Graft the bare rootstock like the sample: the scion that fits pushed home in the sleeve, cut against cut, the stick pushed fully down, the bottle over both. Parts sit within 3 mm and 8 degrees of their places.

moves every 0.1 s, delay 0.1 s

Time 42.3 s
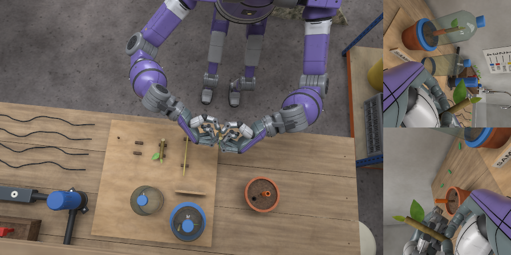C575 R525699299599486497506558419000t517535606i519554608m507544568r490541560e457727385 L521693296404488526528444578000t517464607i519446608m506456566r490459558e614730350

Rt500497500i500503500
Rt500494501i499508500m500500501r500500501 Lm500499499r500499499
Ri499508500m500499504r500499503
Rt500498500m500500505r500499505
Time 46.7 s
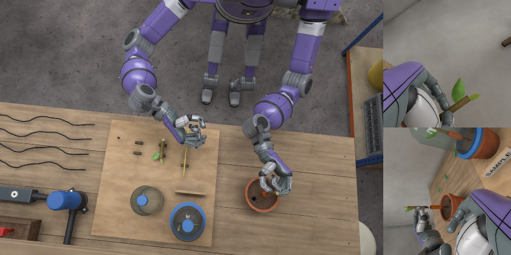C575 R514701300599486497506558419009t517529606i518564608m506543574r490540566e454727389 L561707252463493407407502537000t519464606i519446608m506455563r490457556e602737355

L501509499498501495500
L500511500
L500509501
L500510501
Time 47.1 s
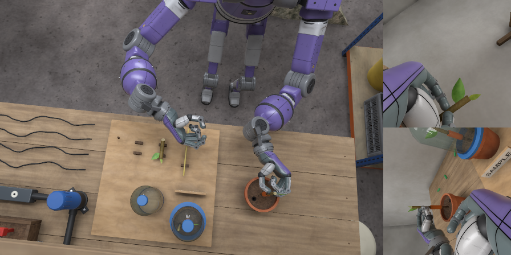C575 R514701300599486497506558419009t517529606i518564608m506543574r490540566e454727389 L561711252462493408408509537000t519464606i519446608m506455563r490457556e605738356

L500511500
L500511500t499496498
L500508500
L500505500
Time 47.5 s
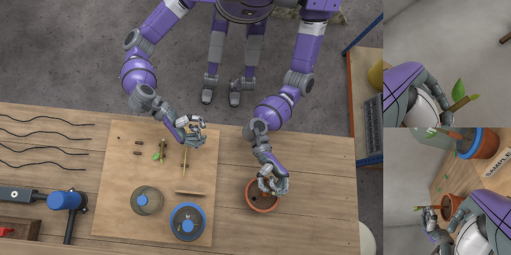C575 R514701300599486497506558419009t517529606i518564608m506543574r490540566e454727389 L561715252462493408408509537000t519464606i519446608m506455563r490457556e605739357

L500502500
L500500500
L500499500
L500498500
